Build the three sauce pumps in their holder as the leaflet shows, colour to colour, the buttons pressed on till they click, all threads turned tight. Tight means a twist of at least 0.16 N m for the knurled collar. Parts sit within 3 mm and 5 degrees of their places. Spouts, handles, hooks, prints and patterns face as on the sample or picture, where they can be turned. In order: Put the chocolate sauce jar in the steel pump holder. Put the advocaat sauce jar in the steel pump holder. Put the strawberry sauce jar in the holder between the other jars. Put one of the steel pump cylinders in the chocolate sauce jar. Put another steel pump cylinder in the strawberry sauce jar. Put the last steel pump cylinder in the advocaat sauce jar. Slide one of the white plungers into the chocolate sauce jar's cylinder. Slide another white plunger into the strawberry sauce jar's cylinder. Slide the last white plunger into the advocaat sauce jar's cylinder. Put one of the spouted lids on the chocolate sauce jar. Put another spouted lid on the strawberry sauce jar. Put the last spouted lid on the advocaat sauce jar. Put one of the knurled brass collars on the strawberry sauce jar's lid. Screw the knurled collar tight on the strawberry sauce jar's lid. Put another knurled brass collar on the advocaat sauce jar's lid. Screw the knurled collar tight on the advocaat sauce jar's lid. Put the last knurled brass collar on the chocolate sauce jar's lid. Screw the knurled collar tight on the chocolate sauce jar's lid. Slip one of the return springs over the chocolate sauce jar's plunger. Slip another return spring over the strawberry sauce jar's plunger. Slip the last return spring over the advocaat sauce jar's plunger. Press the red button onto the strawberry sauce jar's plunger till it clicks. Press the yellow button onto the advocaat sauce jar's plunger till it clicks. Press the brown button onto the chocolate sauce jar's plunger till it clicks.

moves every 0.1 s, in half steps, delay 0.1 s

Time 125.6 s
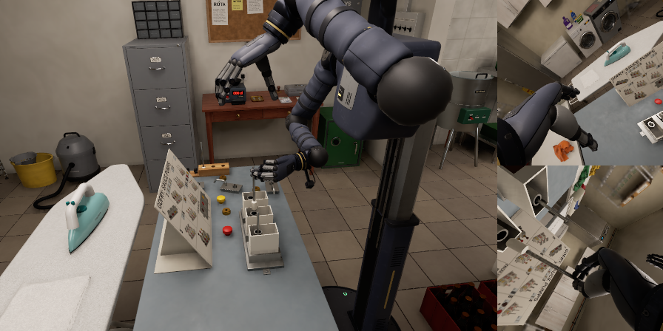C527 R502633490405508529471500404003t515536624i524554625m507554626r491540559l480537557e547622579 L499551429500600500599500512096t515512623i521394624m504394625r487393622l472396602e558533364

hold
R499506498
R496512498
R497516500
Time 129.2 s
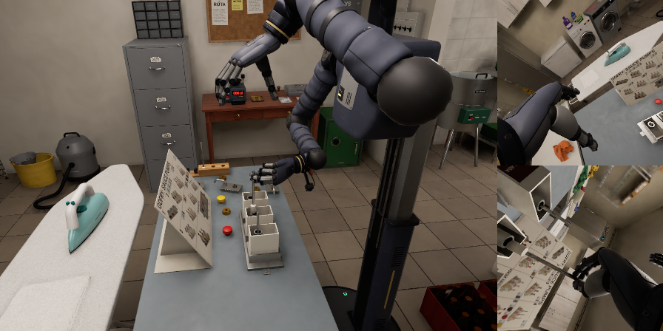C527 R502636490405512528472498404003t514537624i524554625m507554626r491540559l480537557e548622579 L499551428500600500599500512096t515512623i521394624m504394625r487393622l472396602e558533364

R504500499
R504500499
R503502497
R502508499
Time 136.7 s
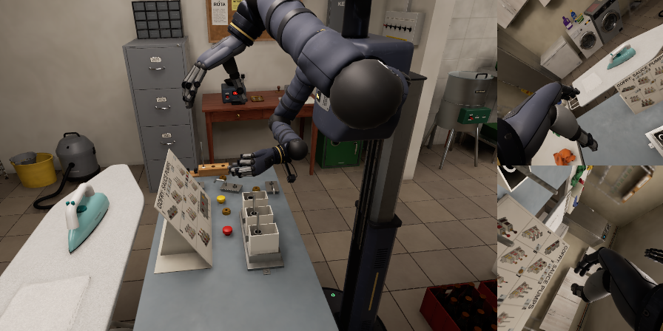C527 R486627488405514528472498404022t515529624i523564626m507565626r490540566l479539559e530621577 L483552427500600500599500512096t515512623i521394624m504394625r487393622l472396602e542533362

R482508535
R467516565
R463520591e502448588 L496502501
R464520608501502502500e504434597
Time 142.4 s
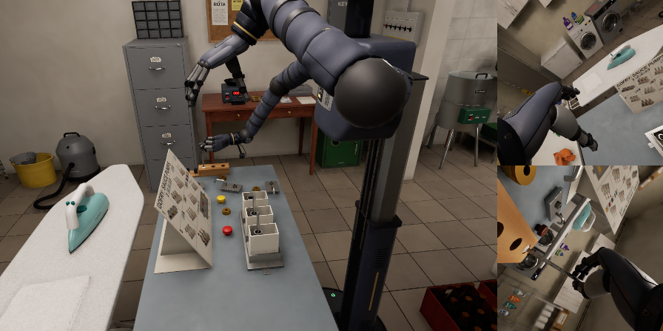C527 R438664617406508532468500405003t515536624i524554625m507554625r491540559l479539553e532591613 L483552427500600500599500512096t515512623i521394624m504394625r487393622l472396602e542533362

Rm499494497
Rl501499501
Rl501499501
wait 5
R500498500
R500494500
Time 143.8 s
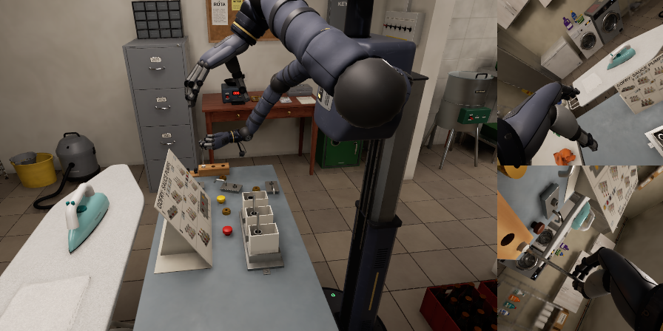C527 R438660617406508532468500405003t515536624i524555625m507554625r491540559l480538556e533588615 L483552427500600500599500512096t515512623i521394624m504394625r487393622l472396602e542533362

R524444463500502500500
R543450426500504500500
R557460405500504500500
R561466397500504500500
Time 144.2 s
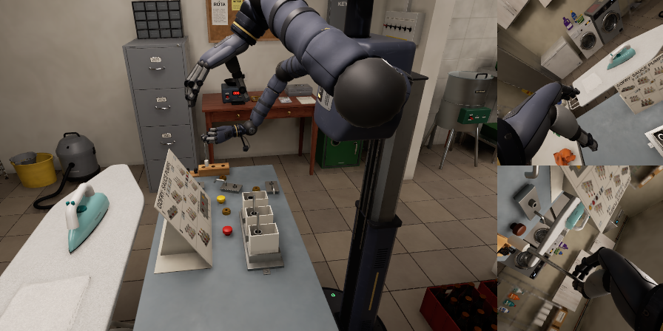C527 R444648607407508535465500406003t515536624i524555625m507554625r491540559l480538556e539576623 L483552427500600500599500512096t515512623i521394624m504394625r487393622l472396602e542533362

R563472393500504500500
R563474393500504500500
R561474394500504500500e499504498
R560472395500504503500
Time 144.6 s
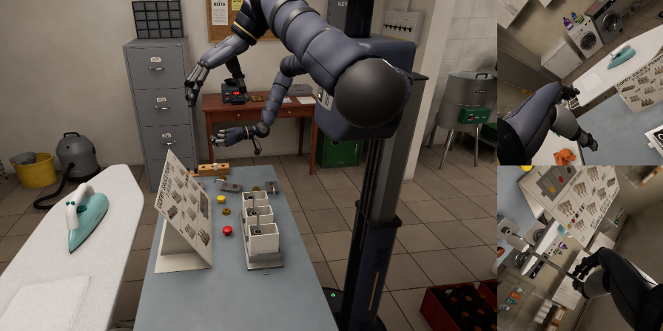C527 R458642584408509538462500408003t515536624i524555625m507554625r491540559l480538556e543572625 L483552427500600500599500512096t515512623i521394624m504394625r487393622l472396602e542533362

R562474396500504503500
R564476395500504500500
R562474396500506500500
R561474397501506502500
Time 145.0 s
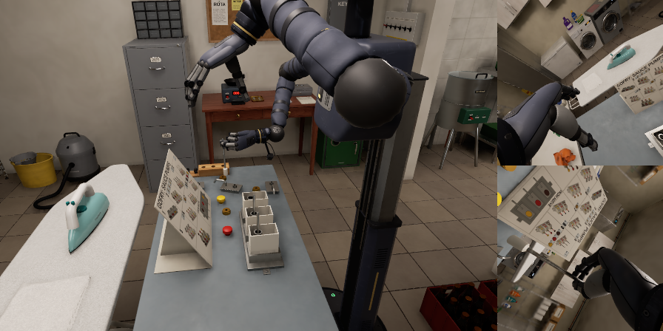C527 R472637561409509541458500409003t515536624i524555625m507554625r491540559l480538556e542578623 L483552427500600500599500512096t515512623i521394624m504394625r487393622l472396602e542533362

R562474396501504502500
R562474396500504500500e491584448
R562476396500504500500e491592435
R560478395500504500500e498598422
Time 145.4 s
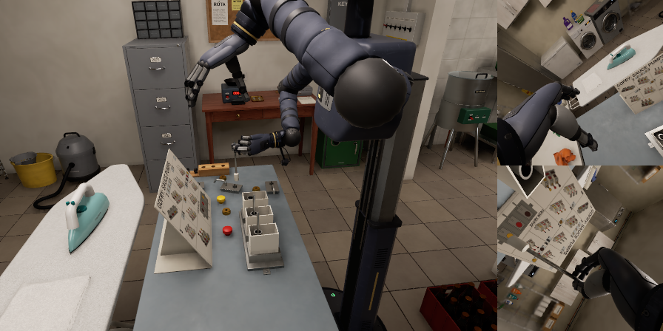C527 R485631539411508545455500411003t515536624i524555625m507554625r491540559l480538556e541594615 L483551427500600500599500512096t515512623i521394624m504394625r487393622l472396602e542533362

R559488398500504500500e508596411
R557500408501504502500e515584411
R538516439
R516526472
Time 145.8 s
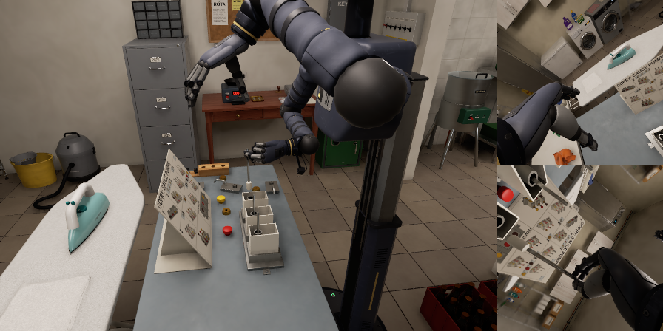C527 R498630518413508548452500412003t515536624i524555625m507554625r491540559l480538556e542614597 L483552427500600500599500512096t515512623i521394624m504394625r487393622l472396602e542533362

R505520493
hold
R498500501499500498500
hold
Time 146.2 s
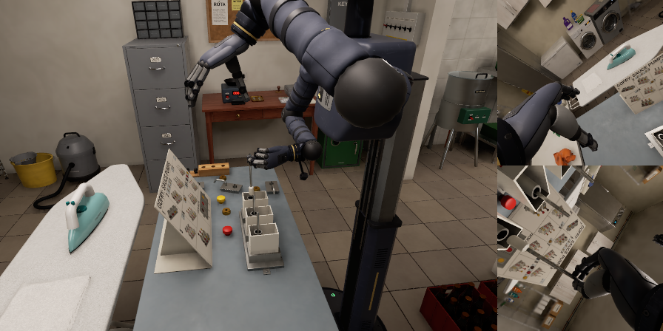C527 R499633516413508548452500412003t515536624i524555625m507554625r491540559l480538556e544618592 L483552427500600500599500512096t515512623i521394624m504394625r487393622l472396602e542533362

hold
R500506500
R498512501
R498514501
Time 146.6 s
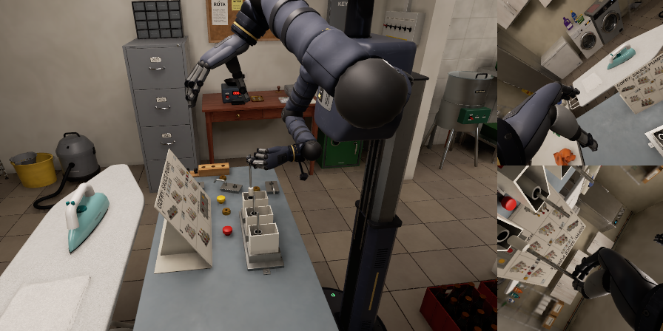C527 R499634516413508548452500412003t515536624i524555625m507554625r491540559l480538556e544618592 L483552426500600500599500512096t515512623i521394624m504394625r487393622l472396602e542533362

R498512501
R500512500
R500510500
R502510499
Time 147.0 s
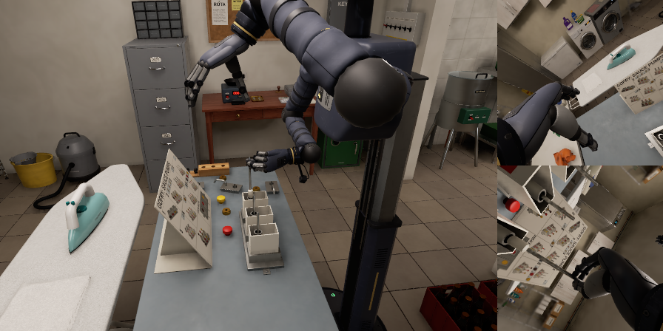C527 R498637516413508548452500412003t515536624i524555625m507554625r491540559l480538556e544618592 L483552427500600500599500512096t515512623i521394624m504394625r487393622l472396602e542533362

R500512500
R500510500
hold
R500504500
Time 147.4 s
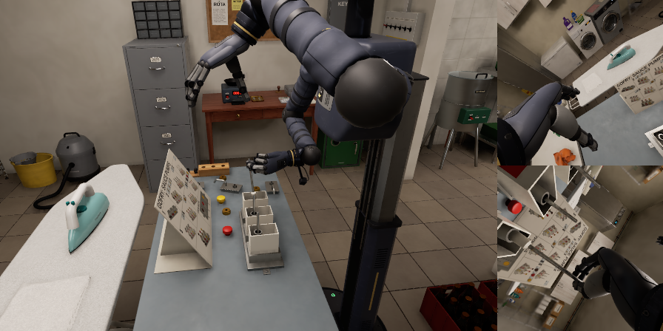C527 R498638516413508548452500412003t515536624i524555625m506554626r491540559l480538556e544618592 L483552427500600500599500512096t515512623i521394624m504394625r487393622l472396602e542533362

hold
hold
R500496500
R501492502
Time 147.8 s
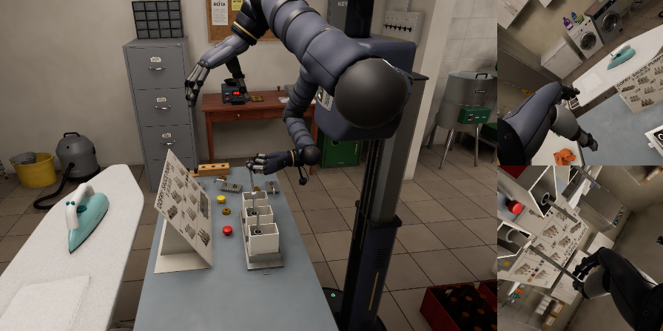C527 R498638516413508548452500412003t515536624i524554625m506554626r491540559l480538556e544618592 L483552427500600500599500512096t515512623i521394624m504394625r487393622l472396602e542533362

R501488502
R500486500
hold
R500496500
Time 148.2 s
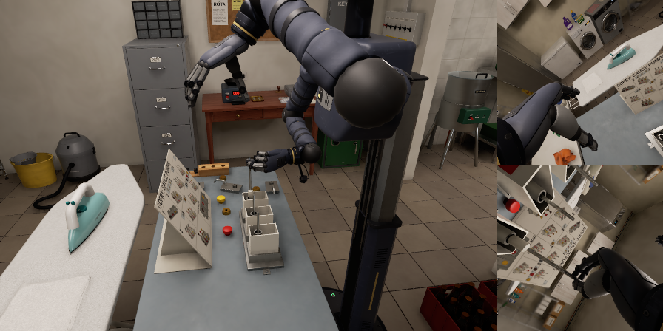C527 R499636516413508548452500412003t515536624i524555625m507554625r491540559l480538556e545618592 L483552427500600500599500512096t515512623i521394624m504394625r487393622l472396602e542533362

hold
hold
hold
hold
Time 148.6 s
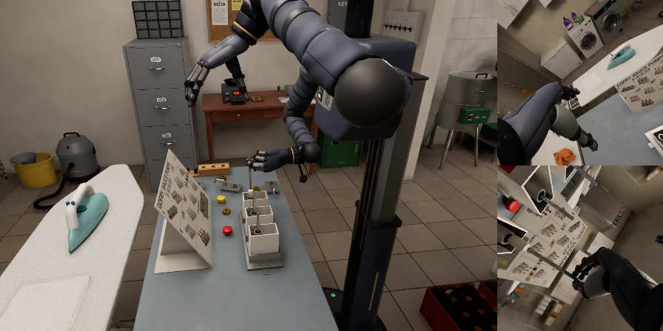C527 R499636516413508548452500412003t515536624i524555625m507554625r491540559l480538556e544618592 L483552427500600500599500512096t515512623i521394624m504394625r487393622l472396602e542533362

hold
R503500497503500503500
R502500496504500505500
R502500496
